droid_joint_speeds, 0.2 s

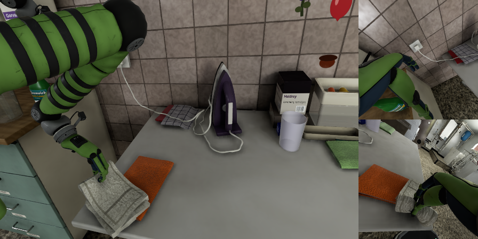R joints 30 71 35 129 89 -97 22, 372 -258 817, -4 -11 -99, -30 -95 12, 12, tips 14 21 147, 23 46 144, 6 49 143. L joints -41 39 -16 100 -56 28 72, 654 -24 1116, 0 0 -100, -100 0 0, 118, tips 15 27 141, 23 -110 144, 6 -110 144. Torso joints 582. Camera -40 -685 1290, 82 28 -49, 26 -96 -10

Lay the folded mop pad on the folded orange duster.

[0.09, -0.02, 0.11, -0.45, 0.38, 0.04, 0.01, 1.00, 0.000, 0.000, 0.000, 0.000, 0.000, 0.000, 0.000, 0.000, 0.000, 0.00, 0.00, 0.00, 0.00, 0.00, 0.00, 0.00, 0.00, 0.000, 0.000, 0.000, 0.000, 0.000, 0.000, 0.000, 0.000, 0.000, 0.000]
